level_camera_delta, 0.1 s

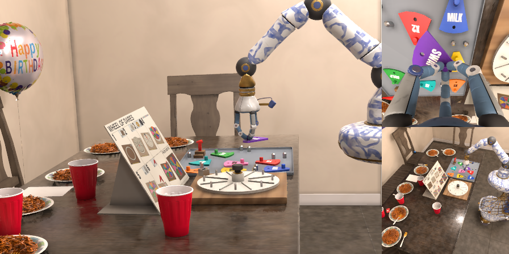R 192 403 2224, 0 100 0, -65 0 -76, 7, tips 0 -11 145, 10 5 145, -10 6 146. Base. Camera 1292, -1 16 99, 100 5 0

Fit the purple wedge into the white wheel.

R480500449499457500522t500526482i468483473m532480470 B500500500
